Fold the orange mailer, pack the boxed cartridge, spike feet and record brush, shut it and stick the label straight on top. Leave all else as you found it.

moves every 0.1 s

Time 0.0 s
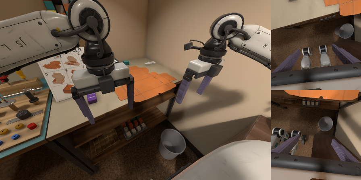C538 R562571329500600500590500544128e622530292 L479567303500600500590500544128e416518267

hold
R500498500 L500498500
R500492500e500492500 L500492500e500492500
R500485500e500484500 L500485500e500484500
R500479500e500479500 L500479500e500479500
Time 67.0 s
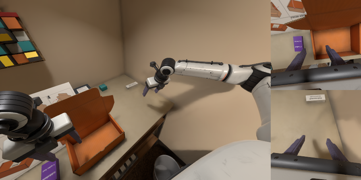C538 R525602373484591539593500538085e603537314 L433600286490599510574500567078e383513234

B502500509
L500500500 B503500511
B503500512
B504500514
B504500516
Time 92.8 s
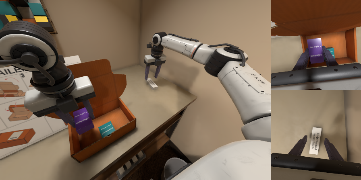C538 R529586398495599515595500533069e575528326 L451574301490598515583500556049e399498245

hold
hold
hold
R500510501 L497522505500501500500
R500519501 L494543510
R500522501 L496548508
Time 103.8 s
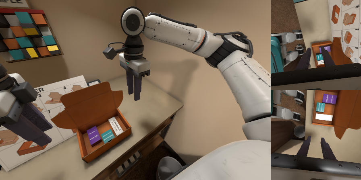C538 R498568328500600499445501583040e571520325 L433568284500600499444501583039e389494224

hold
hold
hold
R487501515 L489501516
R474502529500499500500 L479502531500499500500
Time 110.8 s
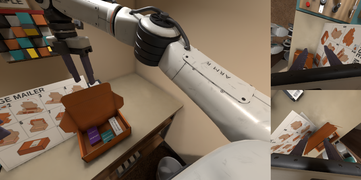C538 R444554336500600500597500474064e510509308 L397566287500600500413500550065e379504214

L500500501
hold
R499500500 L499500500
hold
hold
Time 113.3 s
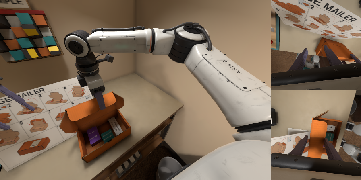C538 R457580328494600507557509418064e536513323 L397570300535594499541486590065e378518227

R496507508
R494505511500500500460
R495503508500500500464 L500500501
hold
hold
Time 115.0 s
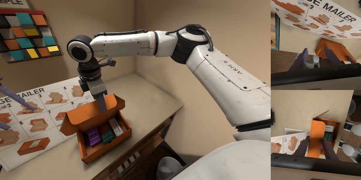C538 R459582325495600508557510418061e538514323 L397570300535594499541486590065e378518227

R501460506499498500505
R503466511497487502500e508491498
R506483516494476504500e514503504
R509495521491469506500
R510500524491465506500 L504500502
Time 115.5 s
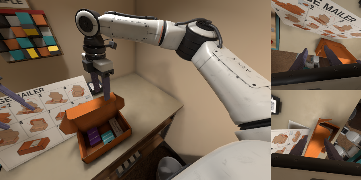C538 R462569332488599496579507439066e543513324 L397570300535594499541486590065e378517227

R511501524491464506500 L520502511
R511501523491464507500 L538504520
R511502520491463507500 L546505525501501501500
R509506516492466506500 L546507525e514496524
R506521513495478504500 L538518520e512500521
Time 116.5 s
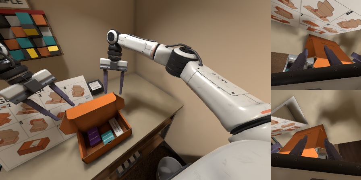C538 R469580347488594468598516508066e539529327 L423580315534594499542485590065e385519241

R500501500 L500502500
R502509498e507501501 L501510498
R504517494 L503517496
R502513489500501500500 L509513496
R499505484 L515505496
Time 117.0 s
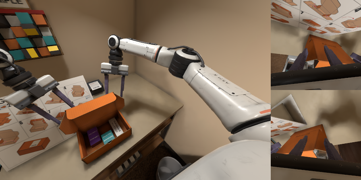C538 R470584345488594468599515508066e543530328 L424584313534594499542485590065e384521241

R497501482 L518501497501501500500
R494501483 L518501499
R492502485 L517501502
R493503486501500501500 L516502501501500500500
R500506484505499506500 L515505494507501502500
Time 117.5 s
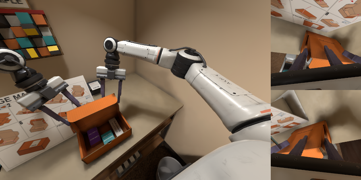C538 R467586335487594469598516508067e545531328 L434586313534594500543484589065e385520242

R509508482509498512500 L514508486514501505500
R513511480511497515500 L514512481518502506500e483494467
R513514480512496515500 L514514481519504506500
R511517482512495515500 L512517483518505506500
R510519483512495514500e542512492 L511519484517505506500
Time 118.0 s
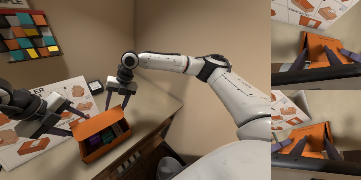C538 R473592326464592489591538519067e572536328 L441592304524592530550462577066e378519227

R509521485512495513500 L510521486516505507500
R507521487511494512500 L509521488515506507500
R504514492507495508500 L506514493510505504500
L503505498503502501500
hold
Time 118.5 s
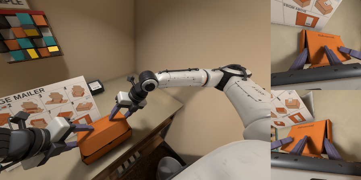C538 R476601321448585500581549533067e586542323 L445601299519585549560451564065e375523223

hold
R500500499499500500523 L500500501500500500524
hold
R500500499500500500500
hold
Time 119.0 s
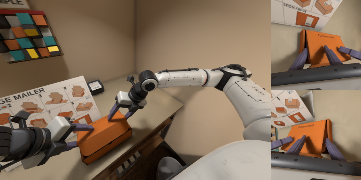C538 R476601320448586500581549533079e586542323 L445601299519586548559451564066e375523223

L500501500
hold
R500493500 L501502498499503497500
R500477500 L504505495498510492500
R500465496499494497460 L505506494499512489500
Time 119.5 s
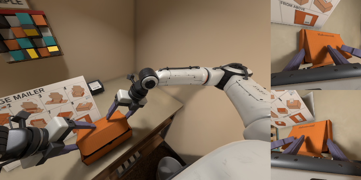C538 R476598320449586500581549533090e586540323 L446601299523585546560450562090e374524219

R503465486495481491460 L502505496502507491500
R505473473493476490460e476483508 L499505498504502494500
R506487459495483494500e485488504 L499506498504500496500
R503504453498492497460 L500505499502500498500
R496518454499498499460 L500506499
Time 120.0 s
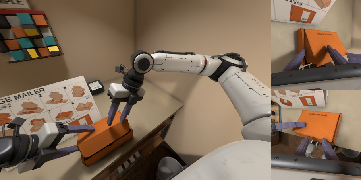C538 R478586304462590481574542552050e577534327 L446602298538579548558439554088e371529212

R487527463500500500460
R479536473500500500464
R477535488
R482527506 L501507500498500501500
R489516515 L501507501497500502500
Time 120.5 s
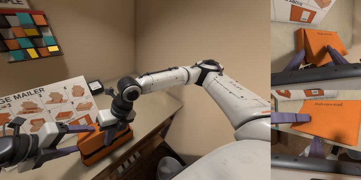C538 R470601292463591480575542552000e566541329 L446602297538579548558439554088e371529212

R495507511
hold
hold
R500500501
hold
R501503499 L502507499498500502500
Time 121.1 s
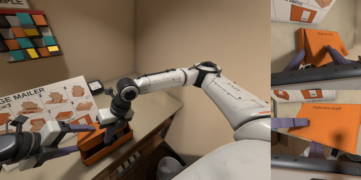C538 R468604295462591480574542552000e565542329 L446603298537581546560441555089e372528214

R505508495500501500500e504500500 L506509498493501508500e508488527
R507510493499502500500 L507511497489502511500e514482539
R505507495 L507512497489501511500
R503504496 L504511499490500511500
R502503497 L503511499490500510500
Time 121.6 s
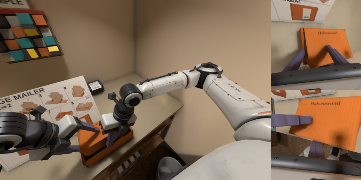C538 R470608292462590481575543550000e567543329 L448606297521592532570463561089e379520231

R510498500 L502511499490500509500
R528488504 L502511500491499508500
R541480509500500500540 L501511500492499509500
R544477514500500500540 L501512500491500511500
R535479522501499499540 L501512500490500512500
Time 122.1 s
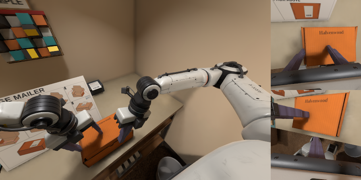C538 R486601296461590481575543550000e585540324 L449609298503599515575488566089e389516246

R518484532502498498540 L501511500490499510500
R501491537507493498531 L501509500493499507500
R489498537517485496500e476488510 L500507499
R480502537524481494500 Le503499502
R472504541524482494500
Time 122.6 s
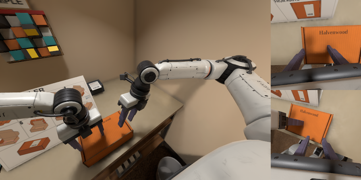C538 R487596313467594492567529568050e581534325 L449611298492600505575503566089e398515254

R468505544523483495500
R467504545523483496500
R467503546523483496500
R467503546522483496500e466495503
R466502546522482496500e467493501
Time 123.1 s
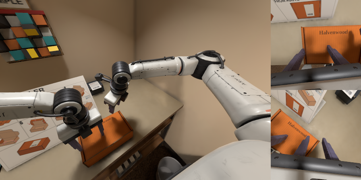C538 R468598339474593526538485591050e560532329 L449611298492600505575503566089e398515254

R466502545523482496500
R465502545523483496500
R465502545522483496500
R465501544522482497500
R465501544523482497500e477504497
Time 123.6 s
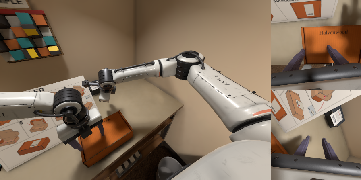C538 R450599364468579552504446584050e545533329 L449611298492600505575503566089e398515254

R464502544523482496500
R463501543523482496500
R467501539523482496500
R472500532524481496500
R476507526520484497500
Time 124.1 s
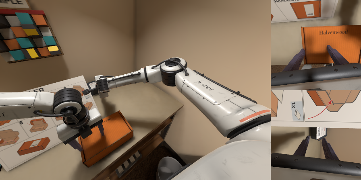C538 R432599386453556569474417550050e533538326 L449610298492600505575503566089e398515254

R479522522510491499500
R485526516e480521492
R493516507e488510495
R498504502
hold
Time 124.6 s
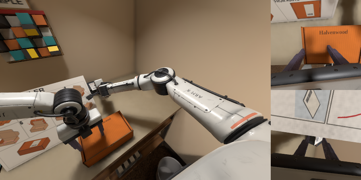C538 R426607393448550570470413540050e526545324 L449611298492600505575503566089e398515254

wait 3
R500502501
hold
hold
R500501500
hold
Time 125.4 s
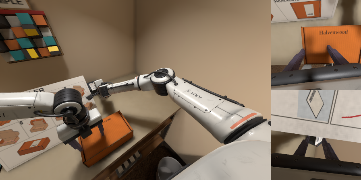C538 R425607393448550570470413540050e526546323 L449611298492600505575503566089e398515254

R499501501
R495501507
R490501514
R487501517
R487501516500500500460
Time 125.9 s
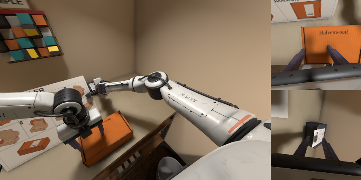C538 R422608398448550569470413540050e520548320 L449611298492600505575503566089e398515254

R492500510500500500460
R497499504500500500460
hold
hold
R500501500500500500465
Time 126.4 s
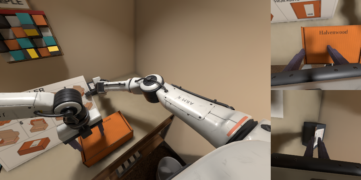C538 R420607400448550569470414540003e516549318 L449611298492600505575503566089e398515254

hold
hold
R500501500
R500493500
R500481500 L500503499
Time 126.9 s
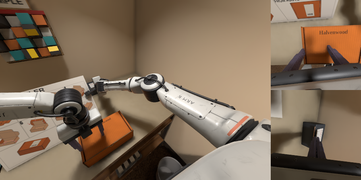C538 R420605400448550569470413540000e516549318 L449611298492600505575503566089e398515254

R500464500 L500486499
R502454499e510467509 L499466500500500499460
R506454488 L497463506501503491460
R512462476 L495474511501506481460
R518479465498500499500 L493481514500508475500
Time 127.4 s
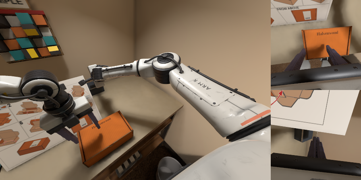C538 R424583393448550569470414540000e526532323 L448596301512599505578487561071e390514246

R522493457496501497500 L492482515501509474460
R524500454496501497500e525482505 L493481515501508474460
R524501453497500498500e521483503 L493481513501508476460
R524502453497500498500 L495488508501505484478
R524502453497501498500 L498496503
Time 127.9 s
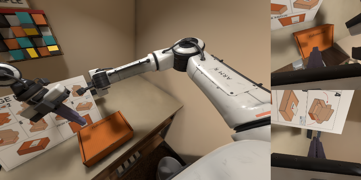C538 R437582367451556567467417545000e541522326 L444588307550587503574456551000e380527236

R524501453497501498500
R523501453497501497500e509489499
R523502453496501497500e506489498
R523502452e504491498
R524501453497501498500e502492498
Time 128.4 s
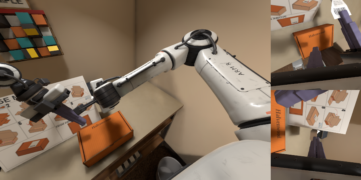C538 R449582344454560565465420549000e546517326 L444588307550587503574456551000e380527236

R523501453496501498500e499492498
R523502452496500497500e495493497
R523502453497500497500e491493496
R522506456497501498500e486497496
R519511460497501498500e482501497
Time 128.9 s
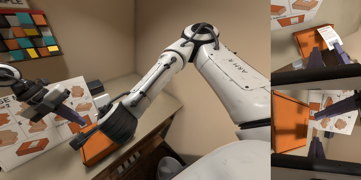C538 R463584316457566561462425554000e543513324 L444588307549587503574456552000e380527236

R512509475
R504505491
L500500501
hold
L500500500
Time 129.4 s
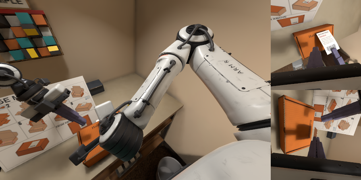C538 R465586312458567561462426555000e540514324 L444588307549587503574456552000e380527236

hold
R499500499
hold
R500500499
hold
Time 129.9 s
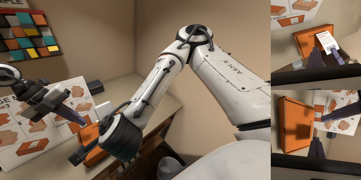C538 R465586312458567561462426555000e539514324 L444588307549587503574456551000e380527236

hold
hold
R500512499 L504507502
R502525497 L509515506500501500500e505502509
R506530492 L516520511
R510528486 L521522514
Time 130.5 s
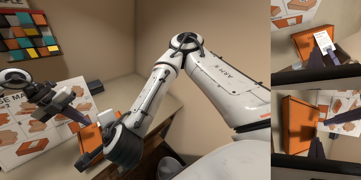C538 R466594310458567561462426555000e536520324 L448593309549587502574456551000e382528240

R510526485 L525524517
R508523488500501500500 L526524519
R506520492e487514498 L524524516
R503515495e491510498 L519522513
R502508498e496504499 L510518508
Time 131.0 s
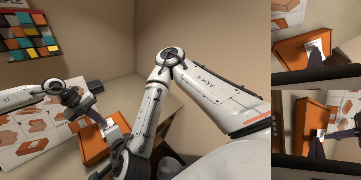C538 R470606304458567562462426555000e528529324 L461606318549587502574457551000e391535252

R501503499500500500514 L503514502
L500508500
hold
hold
hold
